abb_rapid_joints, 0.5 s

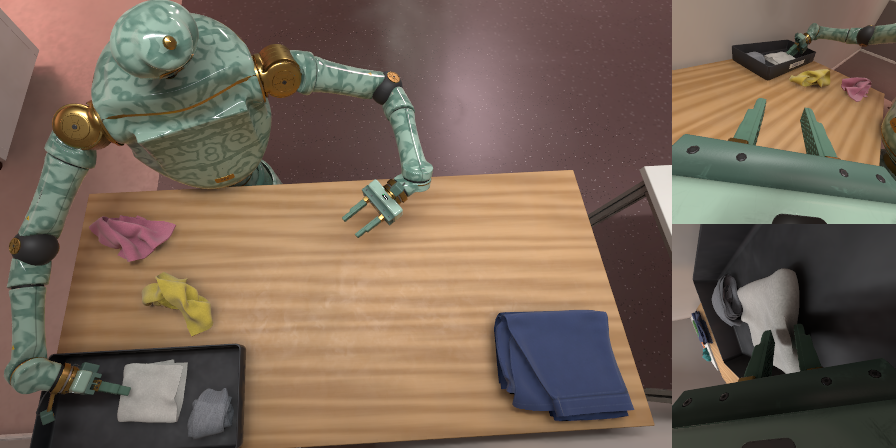R joints 65 47 -53 42 -84 75 -24, 647 -408 42, 46 60 -65, -20 -65 -74, 26. L joints 26 68 -17 97 164 -73 -60, 485 292 198, 26 -94 -22, -96 -27 0, 45. Torso joints 278. Base. Camera 798 130 1108, -34 13 -93, 35 94 0
T_ROB_R: MoveAbsJ [65.1,47.4,-52.7,42.4,-84.4,74.5,-24.3], vmax, fine, tool0;
T_ROB_R: g_MoveTo 25.9;
T_ROB_L: MoveAbsJ [25.5,67.8,-17.2,97.3,163.9,-73.5,-60.4], vmax, fine, tool0;
T_ROB_L: g_MoveTo 44.7;
Set_torso [277.8];
Set_base [0.0,0.0,0.0];

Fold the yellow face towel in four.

T_ROB_R: MoveAbsJ [65.1,50.8,-52.5,42.7,-83.5,77.8,-26.8], vmax, fine, tool0;
